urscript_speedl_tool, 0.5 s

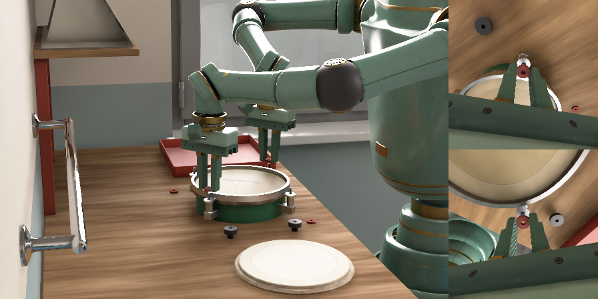R 108 496 1673, 0 100 0, -85 0 53, 19. L -29 494 1461, -1 100 0, -85 0 53, 19. Base. Camera 583, 0 28 96, 100 0 0

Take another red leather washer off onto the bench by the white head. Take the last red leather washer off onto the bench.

speedl(in_tool([-0.032, 0.001, -0.005, 0.00, 0.00, 0.00]), a=5) # right
rq_move(223) # right
speedl(in_tool([0.070, -0.043, -0.007, 0.00, 0.00, 0.00]), a=5) # left
rq_move(225) # left
set_base([0.000, 0.000, 0.000])
